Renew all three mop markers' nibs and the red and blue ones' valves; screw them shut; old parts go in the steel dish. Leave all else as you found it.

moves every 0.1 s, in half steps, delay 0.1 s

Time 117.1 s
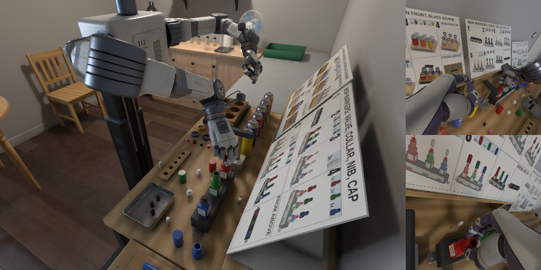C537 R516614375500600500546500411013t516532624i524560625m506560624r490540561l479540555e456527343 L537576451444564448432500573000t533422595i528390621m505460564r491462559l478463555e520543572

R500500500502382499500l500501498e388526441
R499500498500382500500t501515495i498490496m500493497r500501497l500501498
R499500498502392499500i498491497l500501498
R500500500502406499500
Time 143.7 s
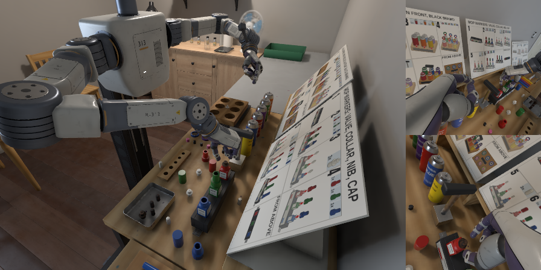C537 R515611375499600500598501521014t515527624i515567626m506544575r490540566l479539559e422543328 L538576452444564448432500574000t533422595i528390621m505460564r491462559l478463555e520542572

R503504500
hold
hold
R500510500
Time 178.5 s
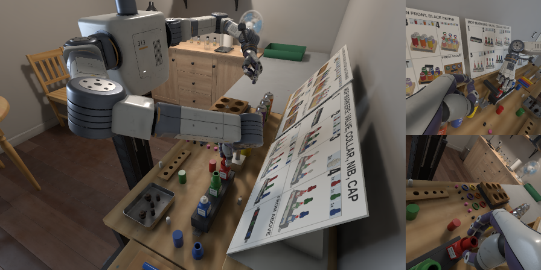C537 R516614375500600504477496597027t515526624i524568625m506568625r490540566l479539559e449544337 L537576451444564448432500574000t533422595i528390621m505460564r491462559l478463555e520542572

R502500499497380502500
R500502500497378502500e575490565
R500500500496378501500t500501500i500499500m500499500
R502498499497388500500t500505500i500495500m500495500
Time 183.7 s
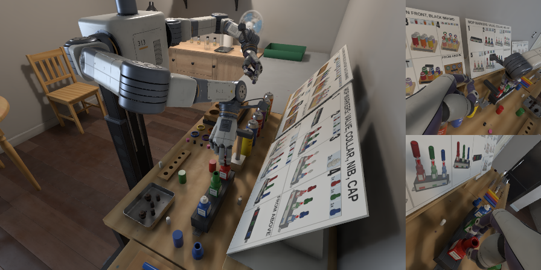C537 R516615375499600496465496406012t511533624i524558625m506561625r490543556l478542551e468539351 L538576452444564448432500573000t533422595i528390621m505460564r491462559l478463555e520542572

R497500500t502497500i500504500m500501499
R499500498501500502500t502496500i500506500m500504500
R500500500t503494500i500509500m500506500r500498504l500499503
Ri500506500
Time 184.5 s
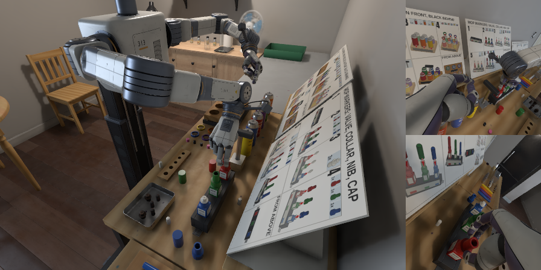C537 R516614375498600496458496409028t514525624i524568625m506568625r490541563l479539557e469537352 L537576451444564448432500574000t533422595i528390621m505460564r491462559l478463555e520542572

R491442477500464500500r500500502l500500502e464436476
R480446450502440499500e429438450
R470462421502416499500r500500501e390462423
R461484405503402500500
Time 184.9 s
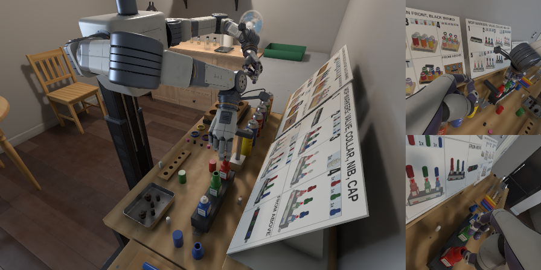C537 R515604371499600496479496402028t515525624i524568625m506568625r490541565l478539559e463526348 L538576452444564448432500573000t533422595i528390621m505460564r491462559l478463555e520542572

R460500401501396502500
R464512406502394499500
R465520412502394499500
R467524418500398500500
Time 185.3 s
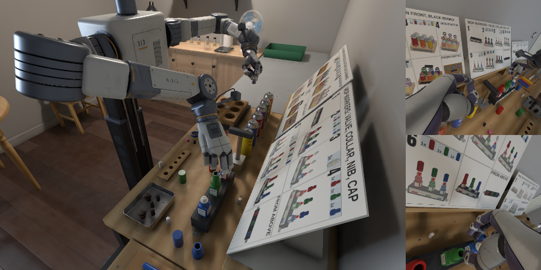C537 R508603352501600498545498411028t515525624i524568625m506568625r490541566l478539559e432525332 L537576451444564448432500573000t533422595i528390621m505460564r491462559l478463555e520542572

R472526425500408500500
R475528432500418500500
R479526439502428499500e428514501
R483524448502440499500
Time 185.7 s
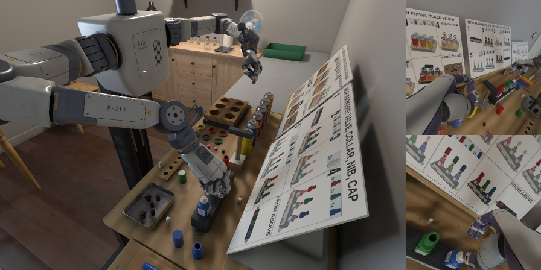C537 R502608338500600499589499455028t515525624i524568625m506568625r490541566l478539559e405531327 L537576451444564448432500573000t533422595i528390621m505460564r491462559l478463555e520542572

R486522456502446499500
R487522460500450500500e483516500
R487522460500450500500e489532498
R486528459498450501500e493540497
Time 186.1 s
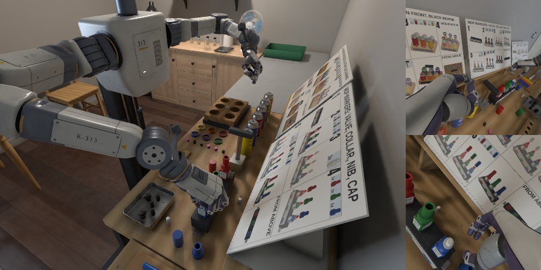C537 R499612329501600500600499491028t515525624i524568625m506568625r490541566l478539559e398533328 L537576452444564448432500573000t533422595i528390621m505460564r491462559l478463555e520542572

R484532460500450500500e502544496
R487532460500448500500e510546498 Le501500502
R485536461500446500500
R486550459498438501500e540550499
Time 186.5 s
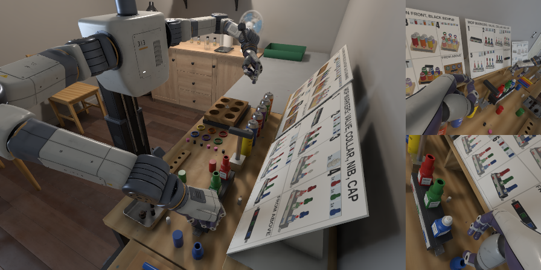C537 R496618321500600500597500524028t515525624i524568625m506568625r490541566l478539559e398541327 L537576451444564448432500573000t533422595i528390621m505460564r491462559l478463555e520542572

R485558461500436500500
R490556475500448500500
R496538488499466498500
R500518497
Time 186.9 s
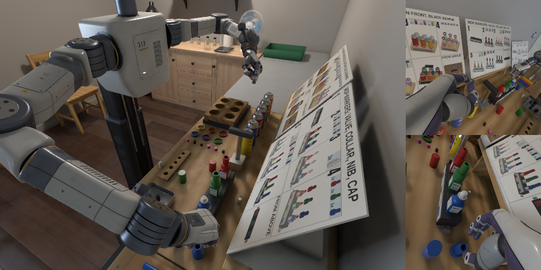C537 R493628314500600501581500559028t515525624i524568625m506568625r490541566l478539559e407550327 L537576451444564448432500573000t533422595i528390621m505460564r491462559l478463555e520542572

hold
R498500501
hold
hold
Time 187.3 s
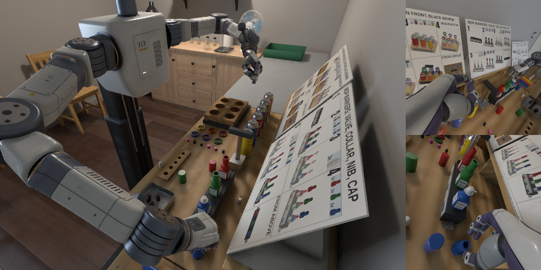C537 R493630314500600500577500564028t515525624i524568625m506568625r490541566l478539559e409551327 L537576452444564448432500574000t533422595i528390621m505460564r491462559l478463555e520542572

hold
R500512500
R500524500
R498530501
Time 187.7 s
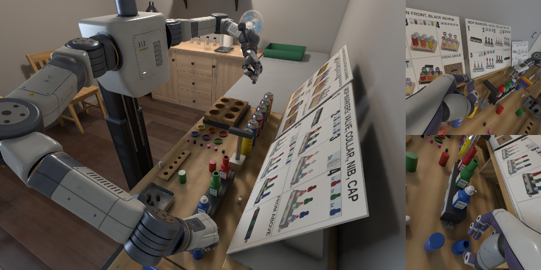C537 R493631314500600500577500564028t515525624i524568625m506568625r490541566l478539559e409551327 L537576451444564448432500574000t533422595i528390621m505460564r491462559l478463555e520542572

R500526500
R500518500
R500510500t500504500i500495500m500496500
R500504500500498500500
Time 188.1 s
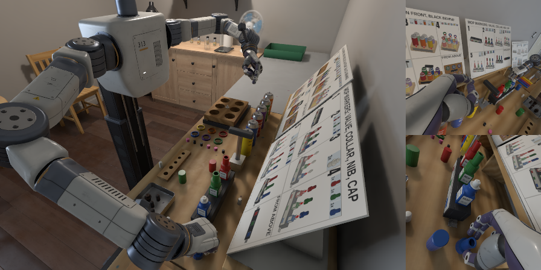C537 R493636314500600500577500564028t515525624i524568625m506568625r490541566l478539559e410554327 L537576451444564448432500573000t533422595i528390621m505460564r491462559l478463555e520542572

Rt500504500i500495500m500496500
Rt500504500i500495500m500496500
Ri500495500m500496500
Rt500503500i500495500m500496500
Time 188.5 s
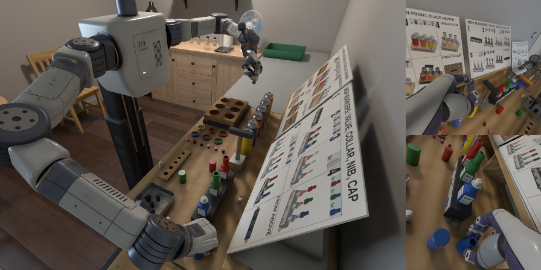C537 R493637314500600500576500565017t515530624i524562625m506563625r490541566l478539559e411554327 L537576451444564448432500574000t533422595i528390621m505460564r491462559l478463555e520542572

R500496500t500499500i499500500m500495500
R500482500500494500500t501504499i499498499m500499499
R501464502500486500500t501512497i499495498m500498498r500500498l501500498
R502446510500462500500t501514496i499493498m500497498r500500497e519480499
